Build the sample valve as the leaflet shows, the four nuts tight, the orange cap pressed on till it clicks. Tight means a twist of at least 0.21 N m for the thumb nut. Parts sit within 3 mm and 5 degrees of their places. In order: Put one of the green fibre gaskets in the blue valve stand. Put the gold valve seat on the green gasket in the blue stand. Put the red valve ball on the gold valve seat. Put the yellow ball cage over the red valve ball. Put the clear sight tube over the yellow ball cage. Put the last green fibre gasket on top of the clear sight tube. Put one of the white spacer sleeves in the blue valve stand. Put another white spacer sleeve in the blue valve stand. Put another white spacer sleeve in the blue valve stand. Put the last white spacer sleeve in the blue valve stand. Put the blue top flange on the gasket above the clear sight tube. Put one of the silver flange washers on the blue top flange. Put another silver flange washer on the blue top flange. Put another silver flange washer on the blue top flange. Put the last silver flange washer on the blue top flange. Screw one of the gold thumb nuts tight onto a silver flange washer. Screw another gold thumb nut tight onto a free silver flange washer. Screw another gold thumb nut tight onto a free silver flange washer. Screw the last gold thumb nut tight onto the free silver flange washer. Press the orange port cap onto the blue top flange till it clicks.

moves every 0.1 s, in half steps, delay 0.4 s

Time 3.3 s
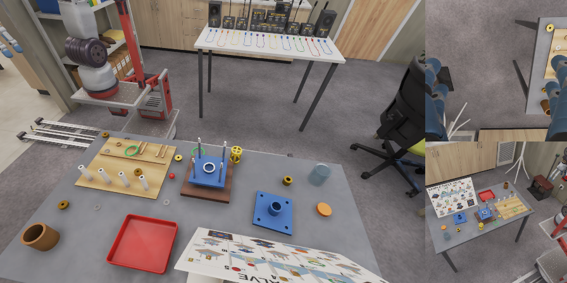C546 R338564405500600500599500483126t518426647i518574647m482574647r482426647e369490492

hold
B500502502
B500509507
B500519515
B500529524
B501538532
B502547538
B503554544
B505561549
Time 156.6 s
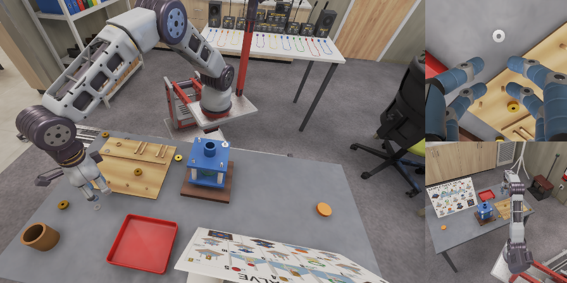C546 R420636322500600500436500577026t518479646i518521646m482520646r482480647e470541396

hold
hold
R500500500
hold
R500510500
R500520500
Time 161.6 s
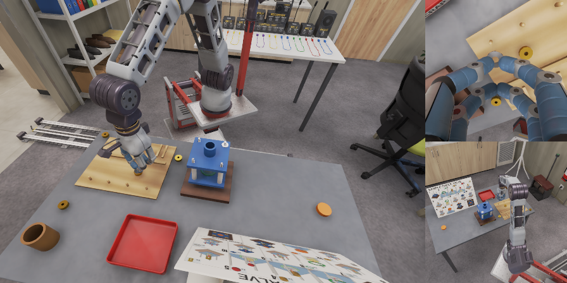C546 R462617346499600500417500556004t518491647i518511647m482507646r482495646e495515421

R609456555501480498500
R596466549501484498500
R575482538501488498500
R553498524501490498500
R531506514
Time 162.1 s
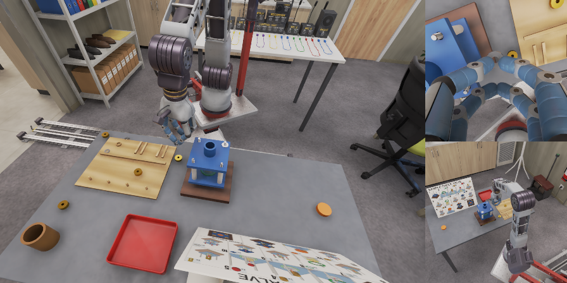C546 R488605361499600499409499541004t518491647i518511647m482507646r482495646e510506444

hold
R504502502501500498500
hold
hold
R499500497
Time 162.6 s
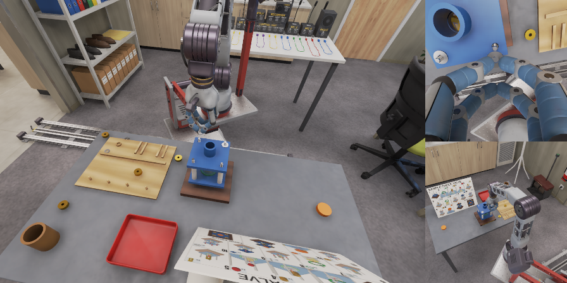C546 R500603367500600499406500535004t518491647i518511647m482507646r482495646e513505453

R498502495
R496504494
R495504493
R496506491
R497506492
R498506495
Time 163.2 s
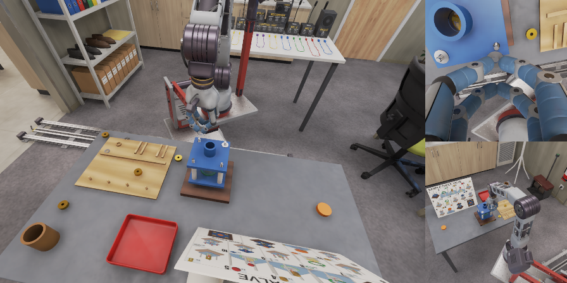C546 R500604367500600500406500535004t518491647i518511647m482507646r482495646e513505452

R499506497
R498510499
R500512500
R500512500
R500510500
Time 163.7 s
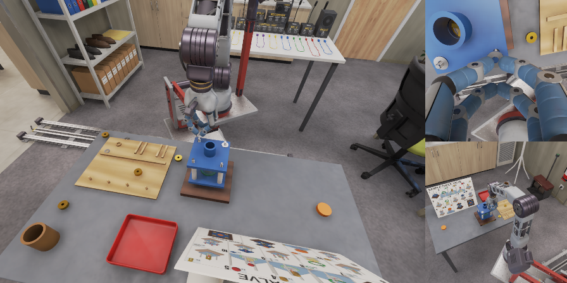C546 R499605365500600500406500535004t518491647i518511647m482507646r482495646e512506449

R500510500
R500510500
R500512500
R500512500
R500512500
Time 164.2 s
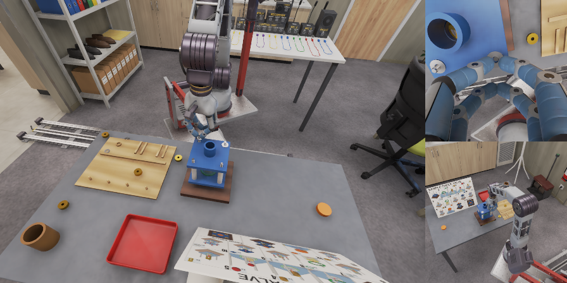C546 R499608365500600500406500535004t518491647i518511647m482507646r482495646e512506448

R500512500
R500512500
hold
R500504500
hold
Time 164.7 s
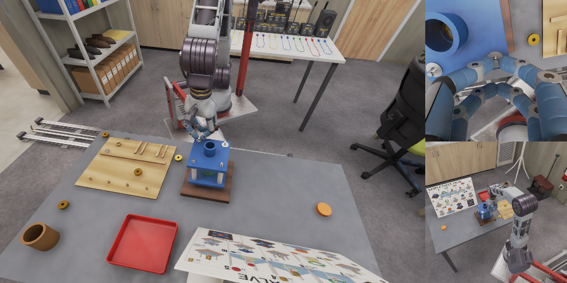C546 R499611365500600500406500535004t518491647i518511647m482507646r482495646e512506447

hold
Rt500507497i500488495m500491496r500508496
Rt500500498i500497497m500500498r500499498
Rt500492499i500506499m500510500r500488500
Rt500489500i500509500m500514501r500485501
Rt500489501i500511501
Rt500495501i500506501
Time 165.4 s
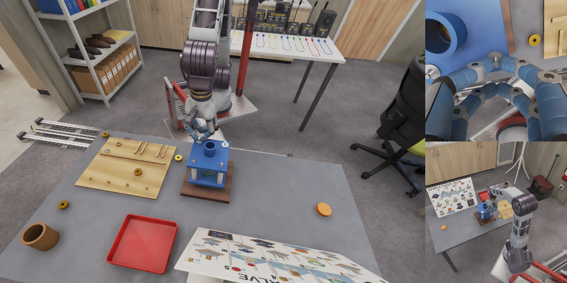C546 R499612365500600500406500535004t518491646i518511647m482507645r482494645e512506447

hold
hold
R498490499500498500500
R496470500500496500500
R486458502500486500500
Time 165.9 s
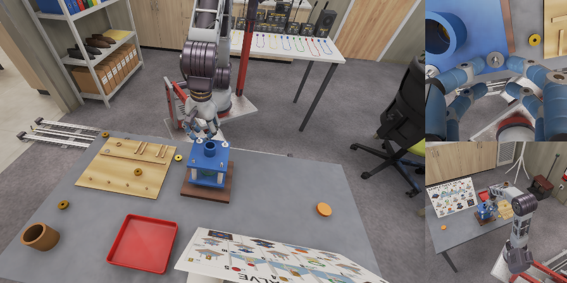C546 R499612365500600500406500535025t518479647i518521647m482520646r482480646e512506447

R469460504500470500500
R448472505500452500500
R431482508500436500500
R422492508500426500500
R419500510502420501500
R416506511502418501500
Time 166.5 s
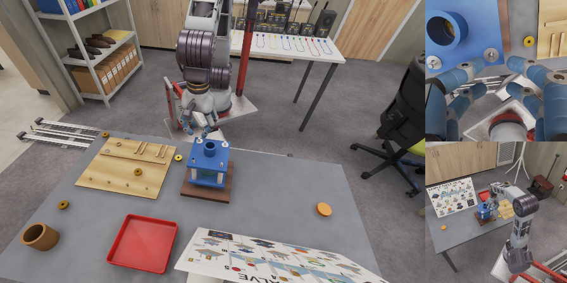C546 R493604365500600500401500515025t518479647i518521647m482520646r482480646e512506450

R415512509500418500500
R415514509500420500500
R417518510499420502500
R416520511499418502500
R416522511500418500500
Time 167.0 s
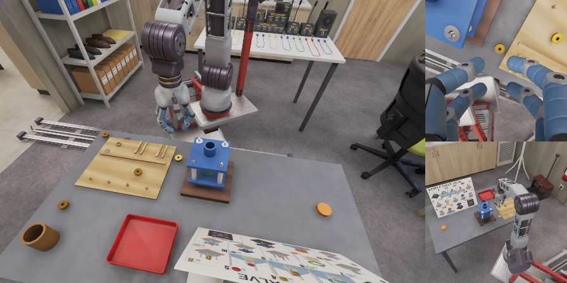C546 R475603367501600500410501456025t518479647i518521647m482520646r482480646e507506446

R415526509500418500500
R415526509499418502500
R417530510499418502500
R417530510499418502500
R417534510500418500500
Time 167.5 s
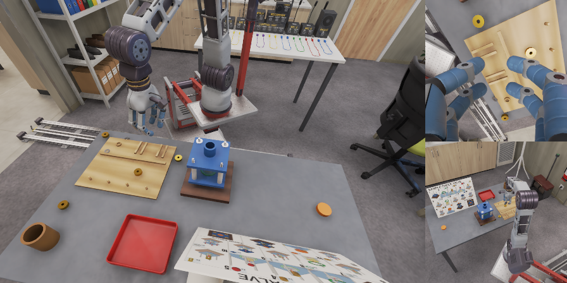C546 R451609369501600500467500406025t518479647i518521647m482520646r482480646e499509439

R416536511502418501500
R417540510502420501500
R417542510499420502500
R417546510499420502500
R419552510500420500500
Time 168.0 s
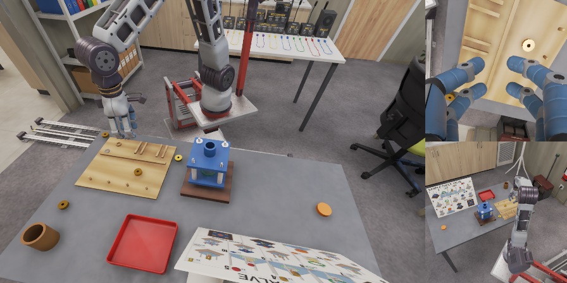C546 R430617370501600500537500407025t518479647i518521647m482520646r482480646e486513432

R427556508500426500500
R436558508499438502500
R453554505499452502500
R470550505500470500500
R486536502500484500500
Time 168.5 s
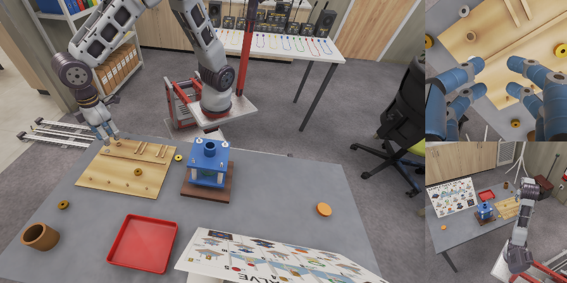C546 R410629372501600500587499451025t518479647i518521647m482520646r482480646e471521425

R495520502
hold
hold
hold
R499508497
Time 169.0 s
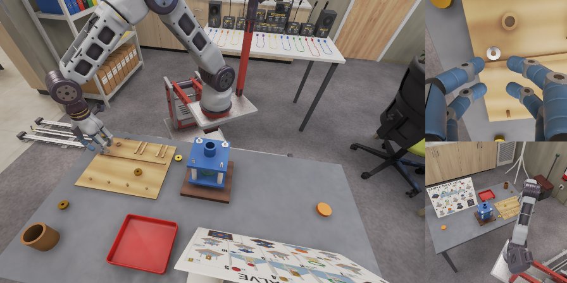C546 R402639372501600500597499474025t518479647i518521647m482520646r482480646e463527422

R497518496
R497528496
R498530499
R500528500
R500522500
R500514500
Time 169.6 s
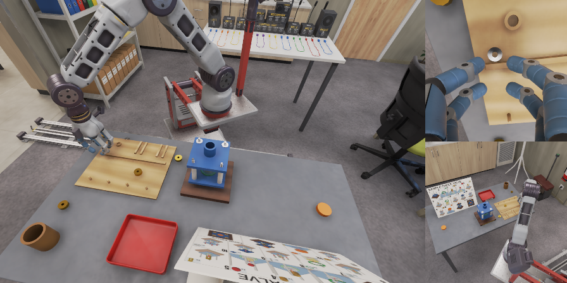C546 R402642372500600500597500474025t518479647i518521647m482520646r482480646e462528421

R500512500
hold
hold
hold
Rt500504500i500497500m500497500r500503500
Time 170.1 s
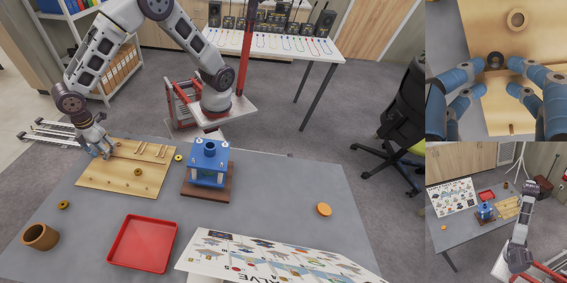C546 R402647372500600500597500474025t518479647i518521647m482520646r482480646e460530419

Rt500505500i500495500m500496500r500504500
Rt500505500m500496500
Rt500505500i500495500m500496500r500504500
Rt500505500i500495500m500496500r500504500
Rt500505500i500495500m500496500r500504500
Rt500505500i500495500m500495500r500504500
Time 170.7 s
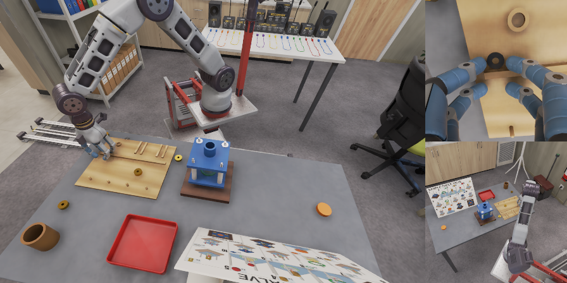C546 R402648372500600500597500474017t518484647i518517647m482517646r482483646e460530419

Rt500505500i500495500m500495500r500504500
Rt500505500i500494500m500495500r500504500
Rt500505500i500494500m500495500r500504500
Rt500500499i500499499m500495500r500505500
Rt500500499m500495500r500505500
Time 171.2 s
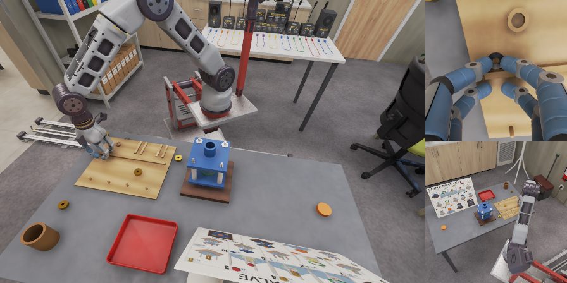C546 R402648372500600500597500474006t518490647i518512647m482512646r482487646e460530419

Rr500505500
Rt500507498i500491497m500496498r500504498
Rt500510497i500486495m500491495r500508495
Rt500512495i500482493m500487493r500512493
Rt500512495
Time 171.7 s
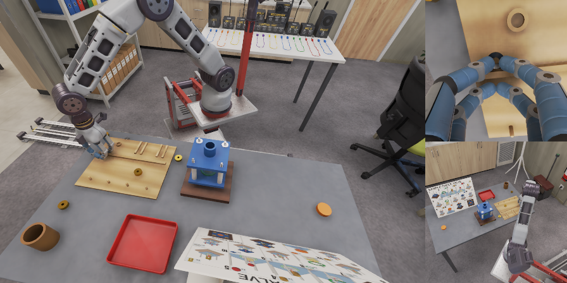C546 R402647372500600500597500474005t518491647i518512647m482506647r482493647e460530419

R500502500
R500500500
R500496500
R500494500
R504484496
R515470492
R534454481
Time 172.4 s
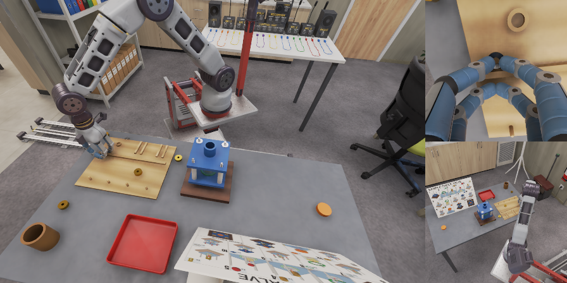C546 R402647372500600500597500474004t518492647i518512648m482505646r482494646e461530419

R557446471
R581440460
R598436453
R608434447500498500500
R610438446
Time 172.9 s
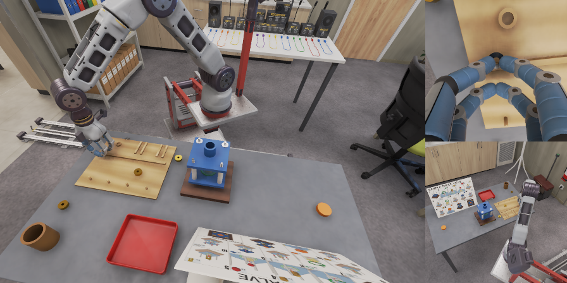C546 R407640370500600500597500474004t518492647i518512648m482505646r482494646e467526421

R610440446
R613442445
R614444443
R614446443
R614448443
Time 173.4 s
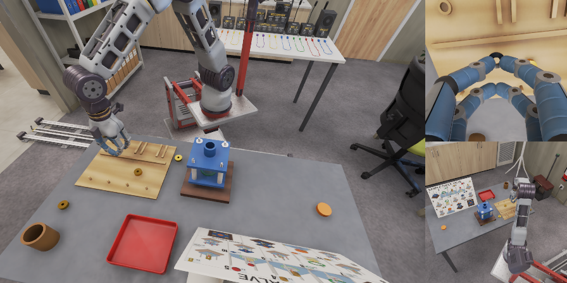C546 R432625358499600500597501475004t518492647i518512648m482505646r482494646e485517423

R616450444
R616456444
R610460446
R601468450
R586476458
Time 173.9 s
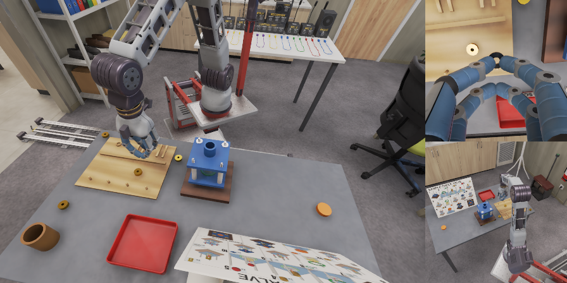C546 R461611345499600500597501475004t518492647i518512648m482505646r482494646e498513424

R568490467500498500500
R547504477
R528510485
R510506494499500497500
R503502499
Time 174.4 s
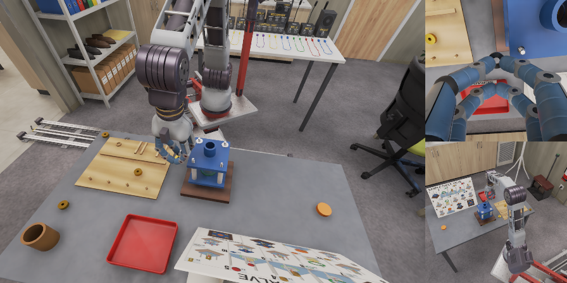C546 R488602333499600500597501475004t518492647i518512648m482505646r482494646e506514421

hold
hold
hold
R500502504
R503504508
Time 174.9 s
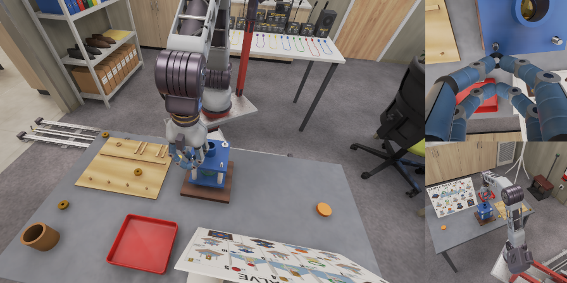C546 R492604332500600500597500476004t518492647i518512648m482505646r482494646e507514420

R504504511
R504504511
R502504510
R501504507
R500506504
R501508503
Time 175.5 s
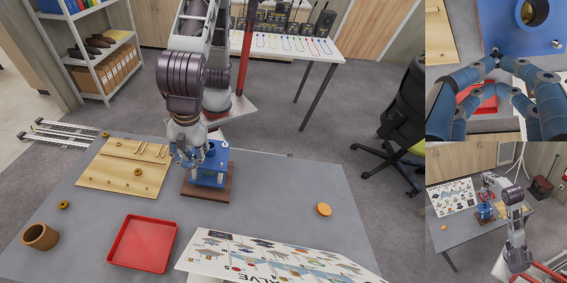C546 R493604333500600500597500476004t518492647i518512648m482505646r482494646e507513421

R500512500
R500512500
R500512500
R500510500
R500510500
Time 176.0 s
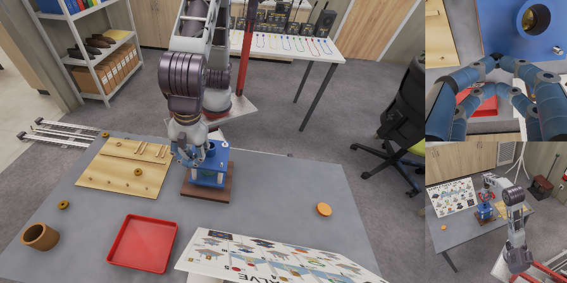C546 R493606335500600500597500476004t518492647i518512648m482505646r482494646e507513422

R500512500
R502512501
R502512501
R502512501
R502514501
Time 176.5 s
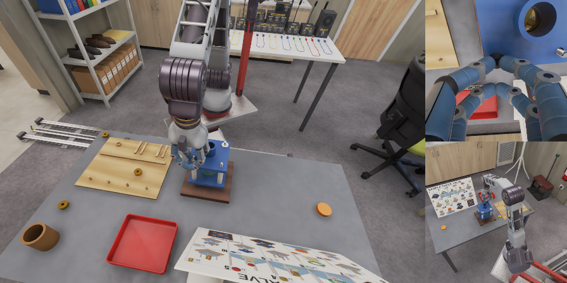C546 R493609335500600500597500476004t518492647i518512648m482505646r482494646e507514421

R500498500
hold
R502496501
hold
hold
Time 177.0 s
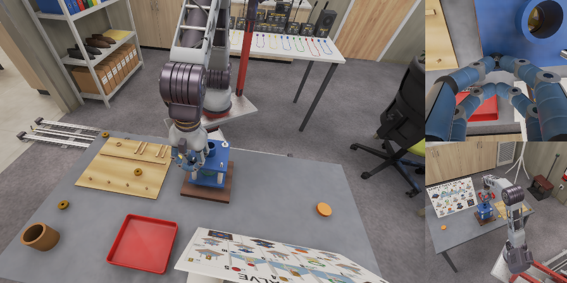C546 R492611335500600500597500476004t518492647i518512648m482505646r482494646e507514420

hold
hold
R502502501
R500504500
R500506500
R500508500
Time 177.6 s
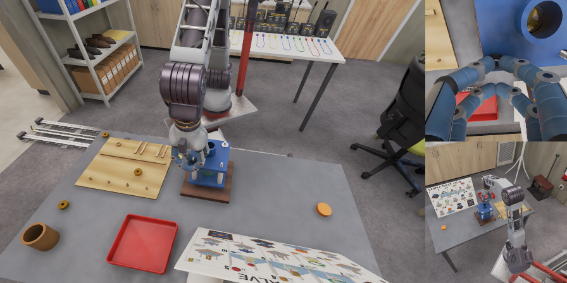C546 R493610335500600500597500476004t518491648i518511648m482505646r482494646e507514420

hold
hold
R500500500
hold
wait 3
Rt500511495i500484493m500491495r500509495
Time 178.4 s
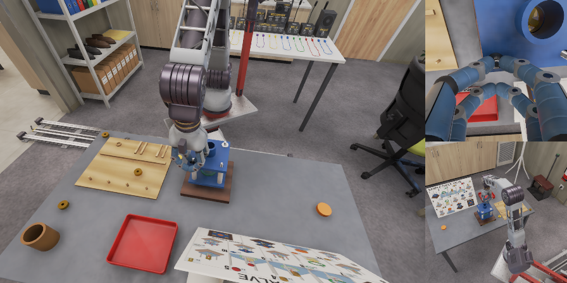C546 R492610335500600500597500476004t518492648i518511648m482505646r482494646e507514420

Rt500502497i500493496m500500498r500501498
Rt500492498i500504498m500511500r500490500
Rt500488499i500509499m500515501r500486501
Rt500488500i500510500
Rt500493500
Rt500498500i500503500
hold
R499492502
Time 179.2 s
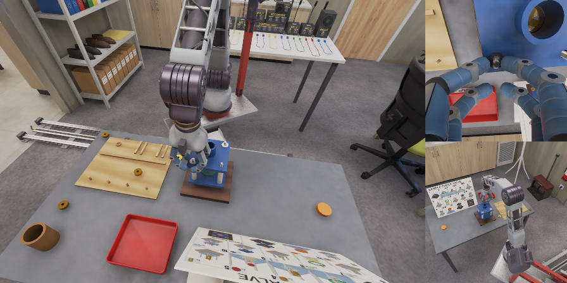C546 R493611335500600500597500476021t518481646i518518647m482517646r482482646e507514420

R496476503
R485462512497504501500
R465460529493508501500
R442470553490512502500
R418488573486516502500
R402504587481520502500
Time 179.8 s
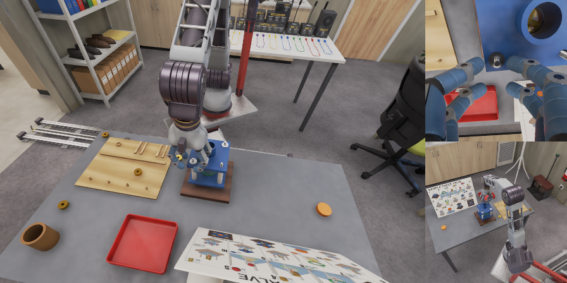C546 R492608335500600500597500476025t518479646i518521647m482520646r482479646e507513422

R393516596480522504500
R392524598481522502500
R392532598481522502500
R393538596479522501500
R394544594479520501500
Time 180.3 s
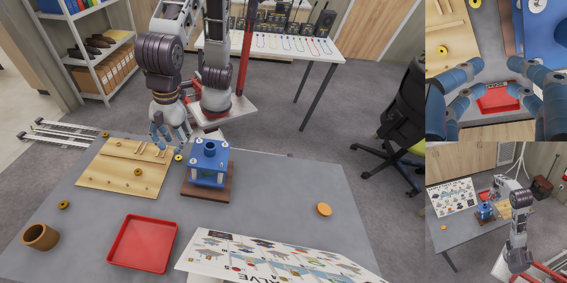C546 R470604353498599486592496461025t518479646i518521647m482520646r482479646e505507441

R395550593480520499500
R398554592481520497500
R400560591483520498500
R404566588483518498500
R413572579483516498500
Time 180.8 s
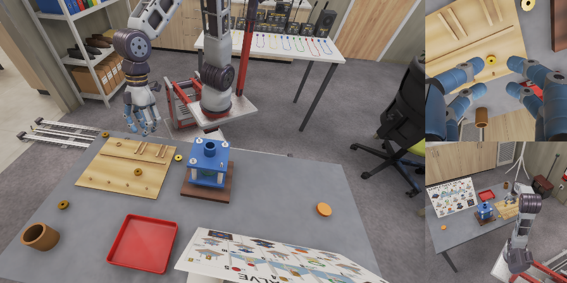C546 R446613373496595470585488448025t518479646i518521647m482520646r482479646e502506451

R427572564486514497500
R447566547490512497500
R468558529
R484544514497504501500
R496524504
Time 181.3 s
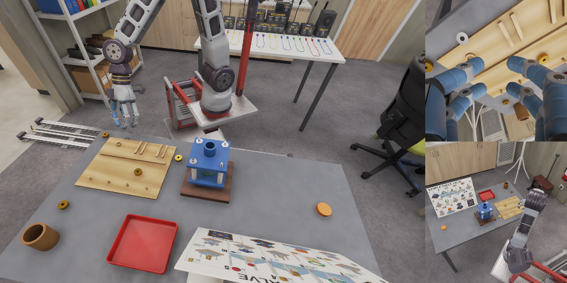C546 R421629393493590457575476439025t518479646i518521647m482520646r482479646e485510450

hold
hold
hold
R499506493504500500500t500502500i500498500m500499500r500502500
R500514487506500501500i500495499m500495499r500504499
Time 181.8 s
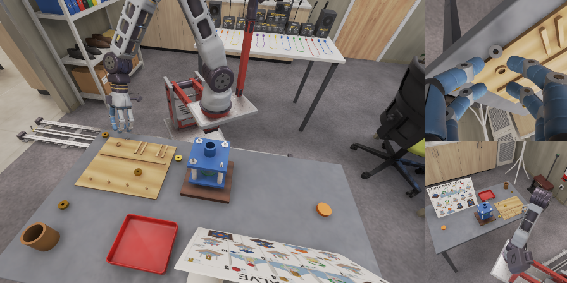C546 R415639398492588453572473436025t518479646i518521647m482520646r482479646e476513448

R499524484506500501500t500500501i500499500m500499500r500501500
R498526486t500501500i500498500m500498500r500502500
R497524487i500501501m500501501r500499501
R498520490t500501500
R499514493i500501500m500501500
